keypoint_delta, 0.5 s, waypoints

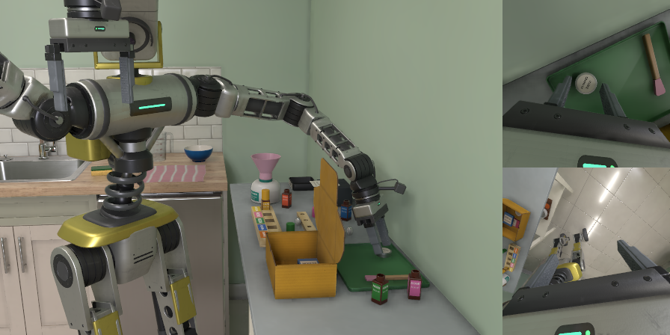R -244 90 796, 0 100 0, -63 0 -77, 110. L 332 511 1203, 30 94 -18, -53 0 -85, 54. Base. Camera 1366, 0 25 97, 100 0 0

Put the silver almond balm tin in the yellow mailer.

L502508499 B500500500
